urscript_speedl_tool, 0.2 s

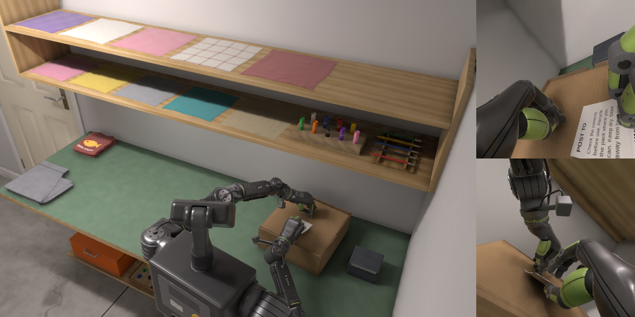R 245 1225 1226, 43 63 65, 34 -78 53, 16, tips 15 31 124, 24 62 126, 6 62 125, -10 41 66, -22 39 59. L 320 1254 1330, 34 94 -2, -94 34 0, 0, tips 14 -55 119, 22 -48 125, 3 -51 126, -12 -51 122, -28 -53 109. Base. Camera 1384, 0 58 82, 100 0 0

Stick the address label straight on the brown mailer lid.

speedl(in_tool([-0.002, -0.004, -0.039, 0.07, 0.00, 0.01]), a=5) # right
rq_move(213) # right
set_thumb([0.000, 0.000, 0.000]) # right
set_index([0.000, 0.000, 0.000]) # right
set_middle([0.000, 0.000, 0.000]) # right
set_ring([0.000, 0.000, 0.000]) # right
set_little([0.000, 0.000, 0.000]) # right
speedl(in_tool([0.000, 0.000, 0.000, 0.00, 0.00, 0.00]), a=5) # left
rq_move(255) # left
set_thumb([-0.012, 0.056, 0.018]) # left
set_index([0.010, -0.031, 0.014]) # left
set_middle([-0.003, -0.018, 0.008]) # left
set_ring([0.000, 0.000, 0.000]) # left
set_little([0.000, 0.000, 0.000]) # left
set_base([0.000, 0.000, 0.00])
